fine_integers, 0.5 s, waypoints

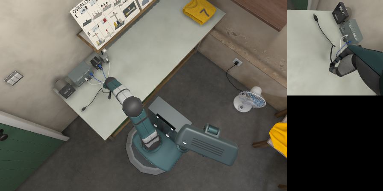R -55 -449 128, -24 30 -92, 19 -92 -34, 1, tips 15 36 124, 16 60 125, 7 45 63. Base. Camera 174 72 1583, -22 -21 -95, -65 76 -2
-5471,-44871,12790,-27776,-3251,2958,121,1506,3614,12385,1560,5986,12516,654,4485,6267,0,0,0

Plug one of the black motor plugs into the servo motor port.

-11260,-46921,12049,-29306,-7173,11081,0,1603,4812,11983,1767,4748,12088,647,4484,6332,16,0,0
